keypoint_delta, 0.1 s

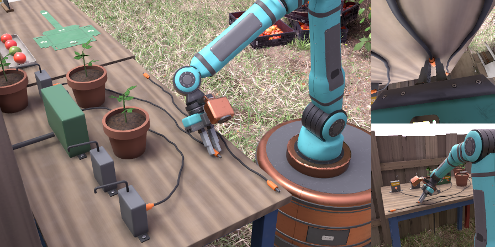R 66 844 1089, 35 77 -53, 83 0 55, 13. Camera 1661, -1 57 82, 100 2 0

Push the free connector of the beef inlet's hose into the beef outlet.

R500497501510500507488500492
